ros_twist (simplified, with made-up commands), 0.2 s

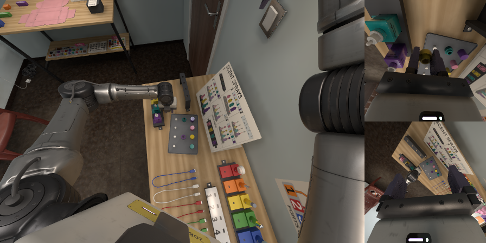R 641 44 591, 22 10 -97, 0 -99 -10, 94. L 481 227 99, 0 -1 -100, 39 -92 1, 27. Base. Head 24 69. Camera 211 23 750, 33 15 -93, 40 -91 0

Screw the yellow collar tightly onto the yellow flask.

right_twist: {linear: {x: 0.000, y: 0.000, z: 0.000}, angular: {x: 0.00, y: 0.00, z: 0.00}}
right_gripper: {position: 0.094}
left_twist: {linear: {x: 0.077, y: 0.194, z: 0.076}, angular: {x: 0.03, y: 0.02, z: 1.93}}
left_gripper: {position: 0.000}
cmd_vel: {linear: {x: 0.000, y: 0.000}, angular: {z: 0.00}}
head: {pan: 0.00, tilt: 0.00}
